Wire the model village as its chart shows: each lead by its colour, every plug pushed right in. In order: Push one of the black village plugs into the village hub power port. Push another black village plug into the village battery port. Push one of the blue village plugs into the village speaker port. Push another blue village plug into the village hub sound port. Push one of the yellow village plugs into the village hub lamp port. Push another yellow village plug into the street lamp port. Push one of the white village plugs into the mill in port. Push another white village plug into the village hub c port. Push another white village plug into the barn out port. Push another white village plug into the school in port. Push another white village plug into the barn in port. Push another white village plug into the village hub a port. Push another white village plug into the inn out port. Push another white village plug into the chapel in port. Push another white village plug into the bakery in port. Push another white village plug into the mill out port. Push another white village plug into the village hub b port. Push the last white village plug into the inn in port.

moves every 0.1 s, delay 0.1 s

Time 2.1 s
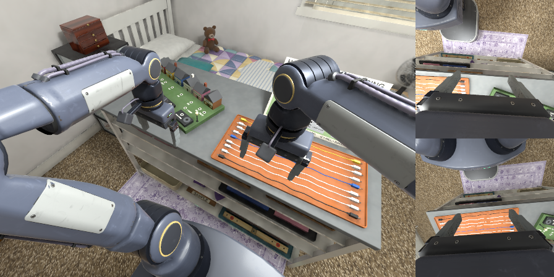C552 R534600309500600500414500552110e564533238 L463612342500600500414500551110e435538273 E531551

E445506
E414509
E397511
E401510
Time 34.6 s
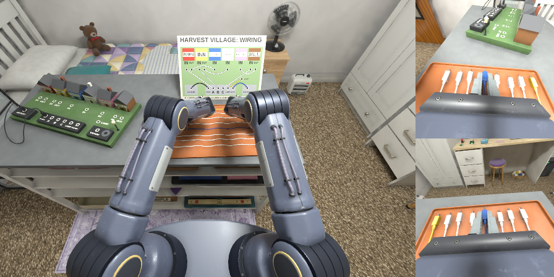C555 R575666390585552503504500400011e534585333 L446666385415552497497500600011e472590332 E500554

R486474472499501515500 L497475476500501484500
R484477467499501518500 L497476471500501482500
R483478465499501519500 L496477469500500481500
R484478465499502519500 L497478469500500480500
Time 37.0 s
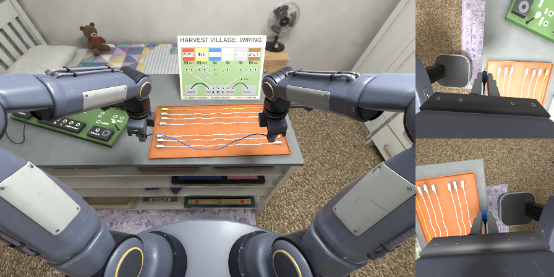C555 R553633345517599500500500400011e569537283 L442633345483599499500501600011e425538284 E500554

hold
B500501500
B500507500
B501517500
B502528500
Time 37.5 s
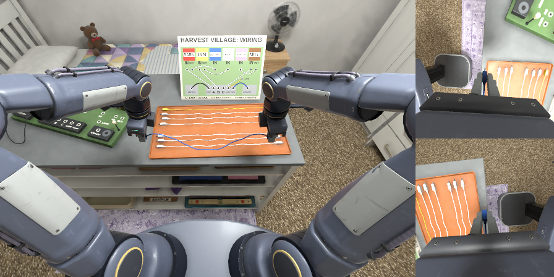C555 R553633345517599500500500400011e569537283 L442633345483598500500501600011e425538284 E500554

B502536500
B503544499
B503551499
B503557499
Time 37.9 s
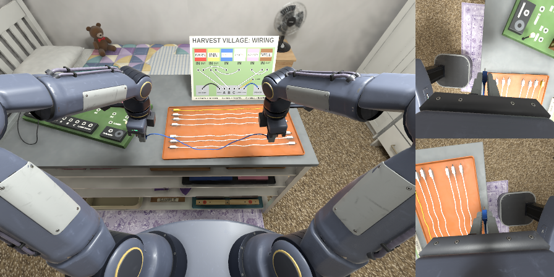C555 R553633345517599500500500400011e571537283 L442633345483598500500500600011e427538284 E500554

B503563500
R500501501 B504568500
B505572500
B505573499
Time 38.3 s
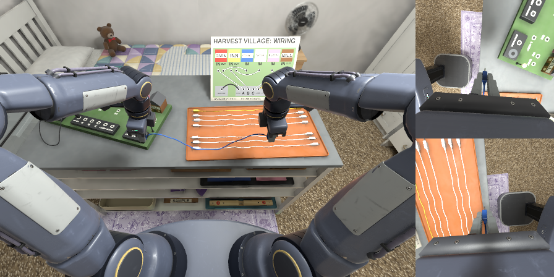C555 R553633345517599500500500400011e572537283 L442633345483599500500501600011e429538284 E500554

B504574499
B504573500
B504571500
B504568499
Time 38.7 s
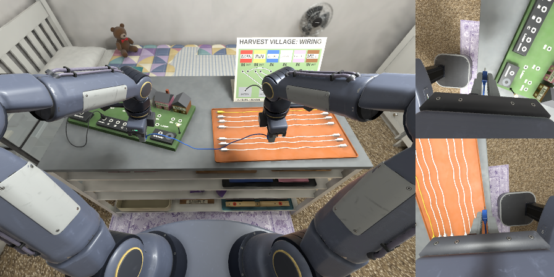C555 R553633345517599500500500400011e573537283 L442633345483599500500500600011e429538284 E500554

B504566499
B504560500
B503552500
B502545500
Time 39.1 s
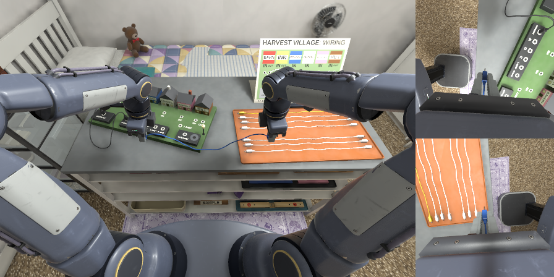C555 R553633345517599500500500400011e572537283 L442633345483599499500501600011e429538284 E500554

B502537500
B502529500
B502519500
B501509500
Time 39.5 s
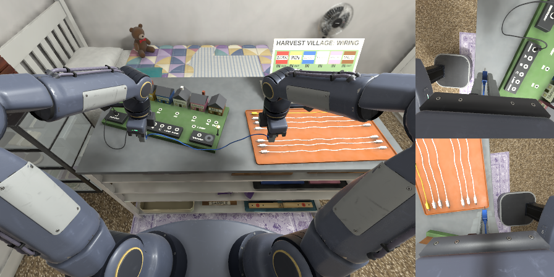C555 R553633345517599500500500400011e570537283 L442633345483599499500501600011e427538284 E500554

hold
hold
hold
hold
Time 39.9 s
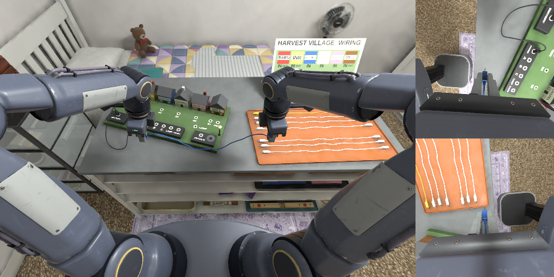C555 R553633345517599500500500400011e569537283 L442633345483599500500501600011e425538284 E500554

R487509496500501504500 L495509505499504496500
R474517491500502508500 L490516508498508492500
R462524487501503512500 L484523511497511489500
R457526485501503514500 L483525512498513488500
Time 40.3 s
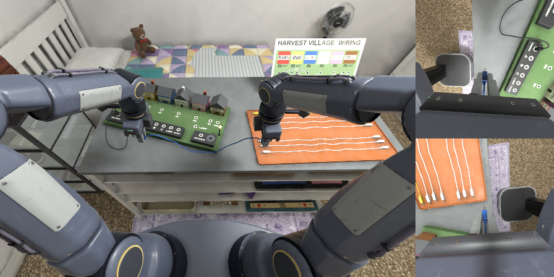C555 R546637342510600500498500400011e568537284 L440637347490599498508502600011e424539285 E500554

R455527484501504515500 L482526512498514487500
R454527484500504515500 L482526512497514486500
R453527484500504516500 L483525513497514486500
R455526487501503516500 L486523513497514486500
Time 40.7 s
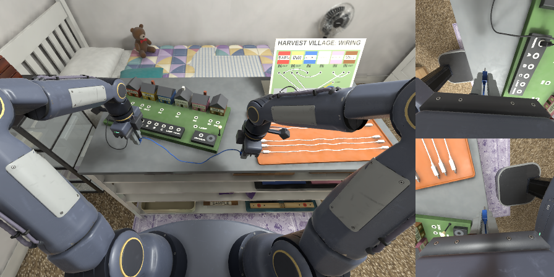C555 R528647335490599501492500400011e567538287 L432647351508599494527503596011e418544292 E500554

R457521498501502517500 L491521514497514486500
R462514512501500517500 L498517517497513486500
R468506529501498518500 L513511523495510485500
R475500541501496518500 L527504528492507485500
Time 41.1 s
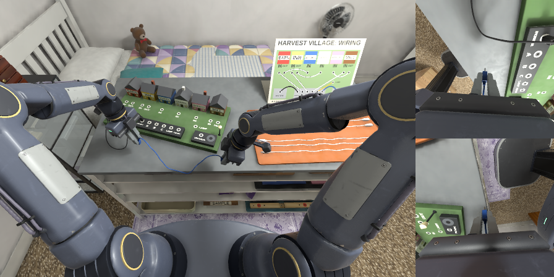C555 R511655336468595503491500400011e567543296 L430654357526596487545500589011e410554301 E500554

R478496548501495516500 L540499531491506485500
R479496547501496512500 L545497530492505487500
R478497544501498507500 L546497527495503491500
R478500540 L543499524
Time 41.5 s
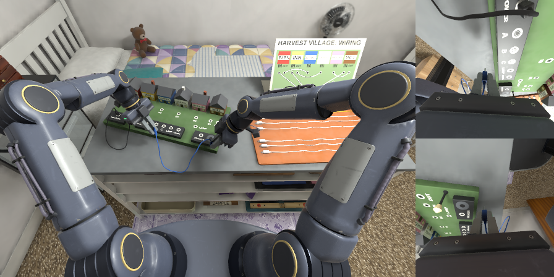C555 R502653353450586501497499400011e573553308 L446653369543586473552501585011e411567315 E500554

R477501538 L544500522
R479503536 L541502521
R486505527 L529506516
R493508516 L516509511
